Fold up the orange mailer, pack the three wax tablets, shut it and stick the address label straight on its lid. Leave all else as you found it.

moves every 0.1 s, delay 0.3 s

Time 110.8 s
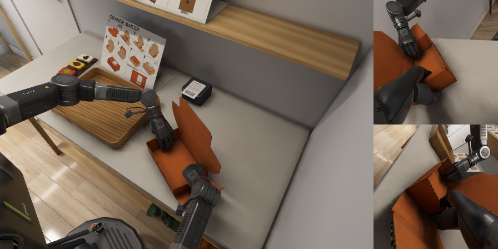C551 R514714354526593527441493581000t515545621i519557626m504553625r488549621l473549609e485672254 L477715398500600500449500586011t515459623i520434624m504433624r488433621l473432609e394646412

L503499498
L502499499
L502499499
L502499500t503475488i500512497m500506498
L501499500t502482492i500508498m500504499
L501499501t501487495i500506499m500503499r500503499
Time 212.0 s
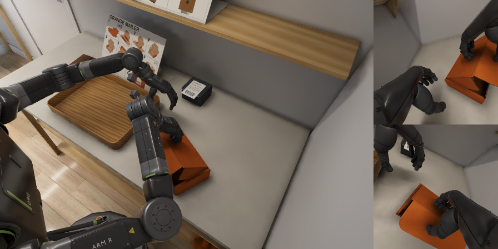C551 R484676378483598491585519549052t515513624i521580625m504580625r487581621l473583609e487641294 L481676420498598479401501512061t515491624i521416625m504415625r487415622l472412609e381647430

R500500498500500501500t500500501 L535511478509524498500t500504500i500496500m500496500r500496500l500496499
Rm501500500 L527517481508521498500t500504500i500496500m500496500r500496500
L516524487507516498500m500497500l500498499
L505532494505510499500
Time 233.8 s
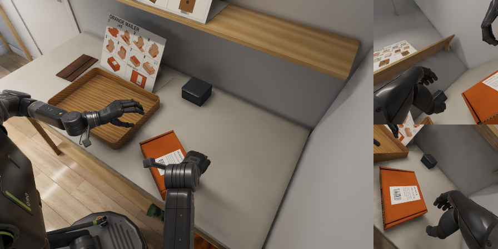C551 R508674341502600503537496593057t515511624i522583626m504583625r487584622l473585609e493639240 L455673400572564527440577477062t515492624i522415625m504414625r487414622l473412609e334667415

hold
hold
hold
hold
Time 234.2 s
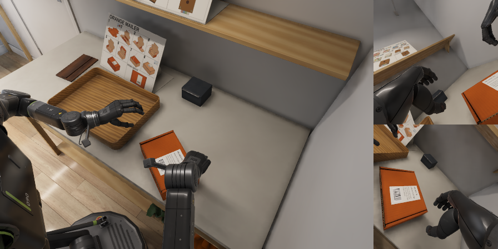C551 R508674341502600503537496593057t515511624i522583626m504583625r487584622l473585609e493639240 L455673400572564527440577477062t515492624i522415625m504414625r487414622l473412609e334667415

hold
hold
hold
hold
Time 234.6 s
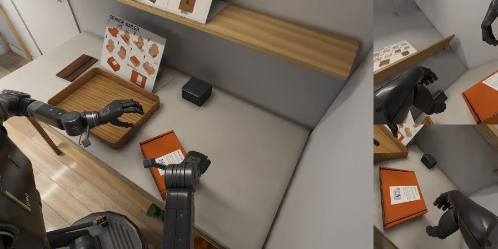C551 R508674341502600503537496593057t515511624i522583626m504583625r487584622l473585609e493639240 L455673400572564527440577477062t515492624i522415625m504414625r487414622l473412609e334667415

done
